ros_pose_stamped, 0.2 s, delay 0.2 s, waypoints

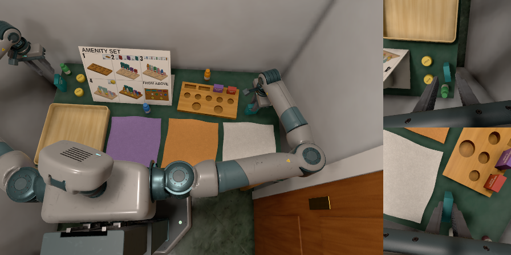R 460 -599 83, 0 0 -100, 99 11 0, 21. L 634 400 176, 0 0 -100, -11 99 0, 44. Base. Camera -30 -275 1161, 34 -1 -94, -3 -100 0
right_pose: {position: {x: 0.4596, y: -0.5995, z: 0.0828}, orientation: {x: 0.669, y: 0.744, z: 0.002, w: 0.001}}
right_gripper: {position: 0.0210}
left_pose: {position: {x: 0.6341, y: 0.3998, z: 0.1762}, orientation: {x: -0.057, y: 0.998, z: -0.001, w: 0.001}}
left_gripper: {position: 0.0440}
base: {forward: 0.0000, left: 0.0000, turn_left: 0.000}

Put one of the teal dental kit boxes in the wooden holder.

right_pose: {position: {x: 0.4626, y: -0.5900, z: 0.1300}, orientation: {x: 0.671, y: 0.741, z: -0.001, w: 0.002}}
right_gripper: {position: 0.0188}
left_pose: {position: {x: 0.6371, y: 0.3993, z: 0.1623}, orientation: {x: -0.058, y: 0.998, z: 0.000, w: 0.003}}
left_gripper: {position: 0.0410}
